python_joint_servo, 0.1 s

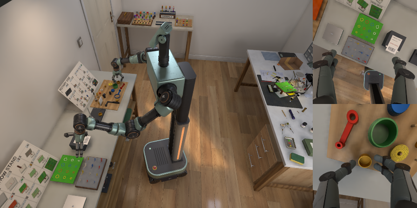R joints 1 52 57 57 -69 -27, 362 -645 37, 3 0 -100, 100 -2 3, 42, tips 0 -30 145, 12 29 146, -12 29 147. L joints 44 0 84 0 -110 90, 654 237 324, 29 0 -96, 0 -100 0, 126, tips 0 75 145, 12 -74 147, -12 -74 147. Torso joints 891. Base. Camera 324 923 1384, -16 -64 -75, -97 24 0
right.servo_j([0.016, 0.903, 0.991, 0.999, -1.209, -0.463])
right.gripper.move(0.042)
right.move_thumb(0.000, -0.030, 0.145)
right.move_index(0.012, 0.029, 0.146)
right.move_middle(-0.012, 0.029, 0.147)
left.servo_j([0.768, 0.001, 1.460, 0.002, -1.927, 1.572])
left.gripper.move(0.126)
left.move_thumb(0.000, 0.075, 0.145)
left.move_index(0.012, -0.074, 0.147)
left.move_middle(-0.012, -0.074, 0.147)
torso.move(0.891)
base.move(0.000, 0.000, 0.000)

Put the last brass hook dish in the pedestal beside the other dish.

right.servo_j([0.035, 0.884, 0.958, 0.983, -1.201, -0.483])
right.move_thumb(0.000, -0.029, 0.145)
right.move_middle(-0.012, 0.028, 0.147)
left.servo_j([0.767, 0.001, 1.461, 0.002, -1.927, 1.572])
